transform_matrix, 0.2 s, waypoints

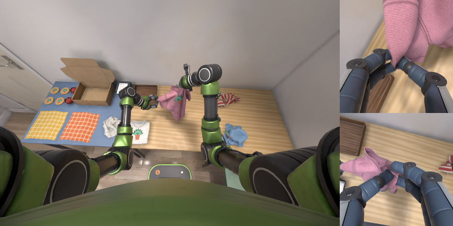R 575 -88 423, 55 1 -83, 23 -96 14, 0, tips 0 -11 144, 12 1 146, -12 1 145. L 581 91 240, 54 -56 -63, -84 -33 -43, 0, tips 0 6 146, 12 -6 147, -12 -5 146. Base. Head 0 63. Camera 97 0 1003, 45 0 -89, 0 -100 0
right matrix: 0.800 0.229 0.554 0.575 0.270 -0.963 0.008 -0.088 0.535 0.143 -0.832 0.423; gripper: 0.000; thumb: 0.000 -0.011 0.144; index: 0.012 0.001 0.146; middle: -0.012 0.001 0.145
left matrix: -0.030 -0.839 0.543 0.581 -0.760 -0.334 -0.558 0.091 0.649 -0.430 -0.628 0.240; gripper: 0.000; thumb: 0.000 0.006 0.146; index: 0.012 -0.006 0.147; middle: -0.012 -0.005 0.146
base: 0.000 0.000 0.000
head: 0.001 1.099

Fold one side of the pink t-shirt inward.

right matrix: 0.807 0.185 0.561 0.586 0.221 -0.975 0.005 -0.103 0.548 0.120 -0.828 0.425; thumb: 0.000 0.016 0.128; index: 0.012 -0.021 0.133; middle: -0.012 -0.018 0.134
left matrix: 0.001 -0.806 0.591 0.589 -0.788 -0.364 -0.496 0.095 0.615 -0.466 -0.636 0.263; thumb: 0.000 -0.025 0.126; index: 0.012 0.019 0.133; middle: -0.012 0.019 0.133
